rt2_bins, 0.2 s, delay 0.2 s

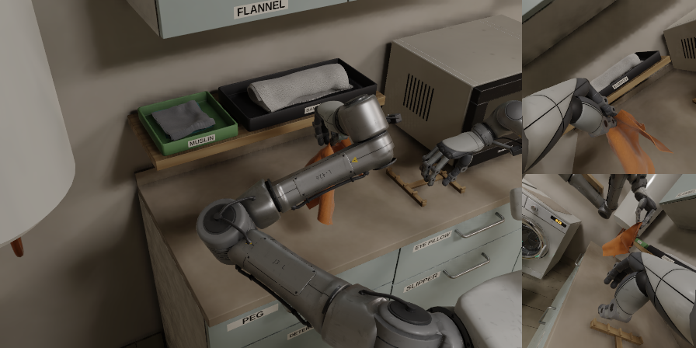R 661 -170 113, -2 37 -93, -6 93 37, 42, tips 14 22 134, 25 80 136, 6 80 135, -12 80 132. L 660 145 296, 31 -3 -95, -94 -15 -30, 0, tips 18 -45 133, 27 -55 136, 6 -52 135, -11 -51 132. Base. Camera -330 543 996, 78 -18 -61, -23 -97 -1

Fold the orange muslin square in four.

0 128 128 128 128 128 128 151 128 128 128 128 128 128 128 128 128 128 128 128 128 128 128 128 128 128 255 128 127 128 128 128 128 128 129 128 128 128 128 128 128 128
